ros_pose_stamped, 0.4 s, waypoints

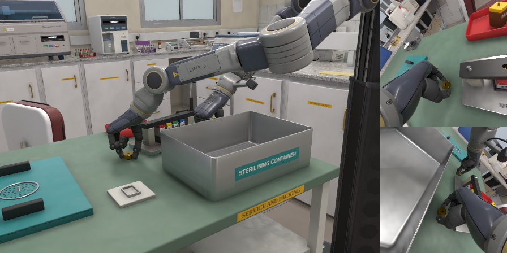R 435 145 15, 0 0 -100, 85 52 0, 12, tips 15 28 125, 15 65 126, 6 43 74, -10 40 66, -21 39 59. L 663 252 15, -1 0 -100, -98 22 1, 12, tips 15 -27 124, 15 -64 126, 6 -43 74, -10 -40 66, -22 -39 60. Base. Camera 464 1079 347, 3 -95 -30, -100 -2 -3
right_pose: {position: {x: 0.4347, y: 0.1449, z: 0.0154}, orientation: {x: -0.490, y: -0.872, z: 0.000, w: 0.001}}
right_gripper: {position: 0.0116}
right_thumb: {thumb_x: 0.0154, thumb_y: 0.0276, thumb_z: 0.1247}
right_index: {index_x: 0.0153, index_y: 0.0651, index_z: 0.1257}
right_middle: {middle_x: 0.0063, middle_y: 0.0433, middle_z: 0.0740}
right_ring: {ring_x: -0.0100, ring_y: 0.0402, ring_z: 0.0660}
right_little: {little_x: -0.0211, little_y: 0.0392, little_z: 0.0593}
left_pose: {position: {x: 0.6635, y: 0.2524, z: 0.0155}, orientation: {x: 0.626, y: -0.780, z: -0.001, w: 0.003}}
left_gripper: {position: 0.0121}
left_thumb: {thumb_x: 0.0149, thumb_y: -0.0267, thumb_z: 0.1244}
left_index: {index_x: 0.0151, index_y: -0.0641, index_z: 0.1258}
left_middle: {middle_x: 0.0061, middle_y: -0.0434, middle_z: 0.0739}
left_ring: {ring_x: -0.0099, ring_y: -0.0402, ring_z: 0.0659}
left_little: {little_x: -0.0215, little_y: -0.0387, little_z: 0.0598}
base: {forward: 0.0000, left: 0.0000, turn_left: 0.000}

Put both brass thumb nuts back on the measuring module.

right_pose: {position: {x: 0.4390, y: 0.1403, z: 0.0392}, orientation: {x: -0.471, y: -0.882, z: 0.000, w: -0.002}}
right_gripper: {position: 0.0000}
right_thumb: {thumb_x: 0.0164, thumb_y: 0.0387, thumb_z: 0.1216}
right_index: {index_x: 0.0172, index_y: 0.0541, index_z: 0.1226}
right_middle: {middle_x: 0.0063, middle_y: 0.0433, middle_z: 0.0710}
right_ring: {ring_x: -0.0100, ring_y: 0.0402, ring_z: 0.0630}
right_little: {little_x: -0.0211, little_y: 0.0392, little_z: 0.0573}
left_pose: {position: {x: 0.6611, y: 0.2483, z: 0.0397}, orientation: {x: 0.641, y: -0.767, z: 0.000, w: 0.003}}
left_gripper: {position: 0.0000}
left_thumb: {thumb_x: 0.0161, thumb_y: -0.0396, thumb_z: 0.1214}
left_index: {index_x: 0.0166, index_y: -0.0535, index_z: 0.1223}
left_middle: {middle_x: 0.0061, middle_y: -0.0436, middle_z: 0.0692}
left_ring: {ring_x: -0.0099, ring_y: -0.0401, ring_z: 0.0611}
left_little: {little_x: -0.0202, little_y: -0.0397, little_z: 0.0550}
base: {forward: 0.0001, left: 0.0000, turn_left: 0.000}
